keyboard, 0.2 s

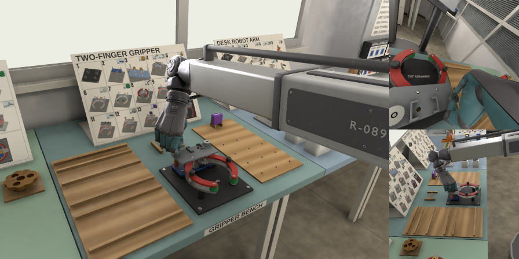R -30 444 680, 0 100 -1, -20 -1 -98, 5, tips 18 31 104, 18 66 105, 6 36 87, -9 31 79, -18 32 70. Base. Camera 510, 2 48 88, 100 -5 0

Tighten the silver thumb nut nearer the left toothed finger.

> x1 thumb 0 -2 0
